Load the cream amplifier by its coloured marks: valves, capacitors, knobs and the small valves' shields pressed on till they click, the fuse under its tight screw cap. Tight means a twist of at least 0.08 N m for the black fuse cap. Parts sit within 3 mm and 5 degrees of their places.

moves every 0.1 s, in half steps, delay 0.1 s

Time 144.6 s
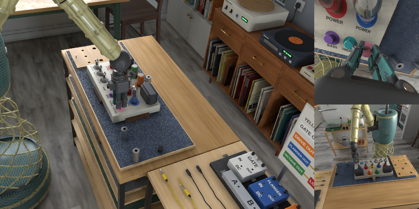C542 R474749523500600500544500410022e398598516

R498512501
R498514501
R500514500
R500520500
R498528501
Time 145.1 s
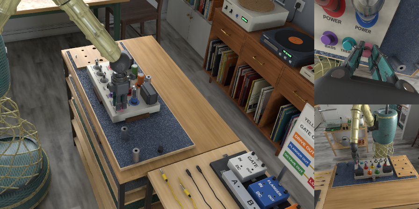C542 R474752522500600500544500410022e399600517

R498528501
R498526501
hold
R498526501
R498526501
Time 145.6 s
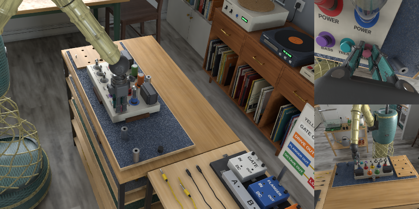C542 R474755522501600500544500410022e401601517

hold
R498522501
R498512501
R498504501501500502514
R498500501
hold
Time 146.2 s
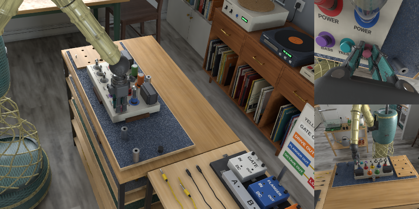C542 R474755522501600500544500410023e401601516

hold
hold
hold
R500486500
R501466502
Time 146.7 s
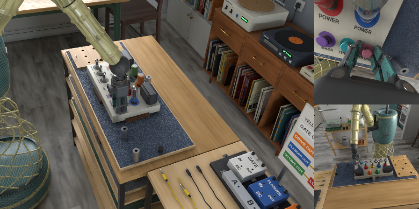C542 R474755522500600500544500410036e401601516

R502438506
R504418513
R512410530
R522414546498500501509
R532428563
